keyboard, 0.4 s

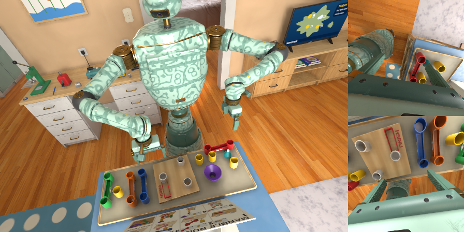R -190 659 427, -1 100 -1, -97 -1 -22, 110. L 203 662 621, 0 100 0, 18 0 -98, 110. Base. Camera 814, -9 69 72, 99 13 0

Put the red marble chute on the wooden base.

L> d1 f1 e1 B 35 -39 -1.0
